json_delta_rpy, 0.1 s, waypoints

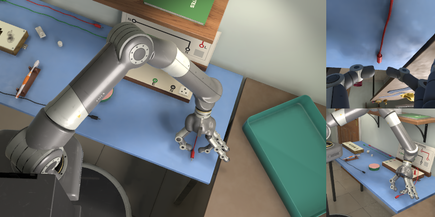R 204 -512 43, -51 1 -86, -16 -98 8, 24, tips 0 -25 157, 30 122 159, 0 22 160, -30 122 159. Base. Camera -256 -244 1410, 42 -9 -90, 1 -99 11

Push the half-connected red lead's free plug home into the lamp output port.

{"arm": {"position": {"x": 0.0, "y": -0.2, "z": -14.2}, "thumb": {"thumb_x": 0.0, "thumb_y": -0.6, "thumb_z": 0.2}, "index": {"index_x": 0.0, "index_y": 2.6, "index_z": -2.4}, "middle": {"middle_x": 0.0, "middle_y": -0.1, "middle_z": 0.1}, "ring": {"ring_x": 0.0, "ring_y": 2.6, "ring_z": -2.4}}, "base": {"forward": 0.7, "left": 0.0, "turn_left": 0.0}}
